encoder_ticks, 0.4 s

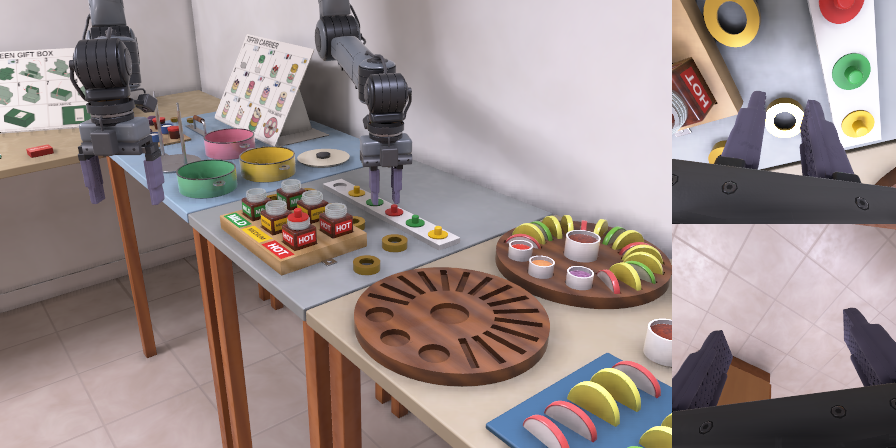R joints 19 2 0 83 13 -99 17, 546 -276 195, 5 0 -100, 49 87 3, 94. L joints 9 -1 -4 78 -7 -87 -3, 479 207 88, 0 0 -100, 23 97 0, 31. Torso joints 773. Base. Camera 1561 -265 573, -86 29 -42, 33 94 -3
2260,2069,2046,2987,2196,927,2236,94,2147,2042,2004,2940,1971,1056,2017,31,773,0,0,2048

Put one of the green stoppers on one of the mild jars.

2260,2069,2045,2987,2196,927,2236,94,2141,2068,2097,2900,1933,1102,1959,32,773,0,0,2048
